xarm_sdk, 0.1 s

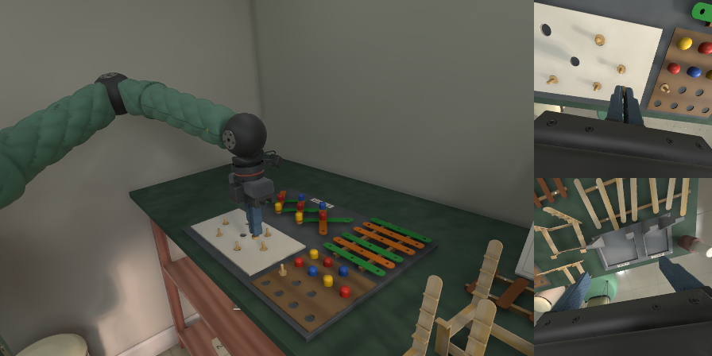R 679 -511 255, 0 0 -100, 0 -100 0, 110. L 612 119 79, 0 -1 -100, 0 -100 1, 4. Base. Camera 309 -445 422, 49 80 -34, 83 -54 -9
right.set_servo_cartesian([678.5, -510.7, 254.9, -179.9, 0.1, 0.0])
right.set_gripper_position(850)
left.set_servo_cartesian([612.2, 118.6, 78.9, 179.6, -0.2, -0.1])
left.set_gripper_position(34)
base.move(0.0, 0.0, 0.0)

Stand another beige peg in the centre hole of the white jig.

right.set_servo_cartesian([678.7, -510.8, 254.7, -179.9, 0.1, 0.0])
left.set_servo_cartesian([620.8, 169.1, 75.7, 179.8, -0.3, 0.0])
left.set_gripper_position(3)
